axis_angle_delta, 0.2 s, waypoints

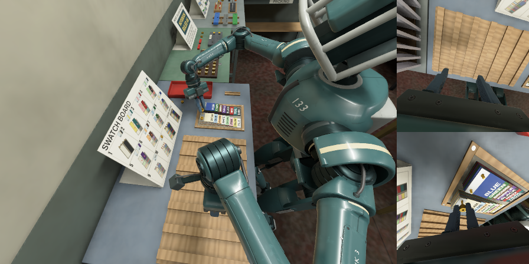R 427 -201 867, -30 35 -89, -76 -64 0, 14. L 329 290 1031, -1 0 -100, -1 -100 0, 66. Base. Camera 331 442 1515, 12 -60 -79, -99 -12 -5

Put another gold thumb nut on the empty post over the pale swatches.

right position: -0.2 0.4 -0.3; gripper: 0.0
base: 0.0 0.0 0.0
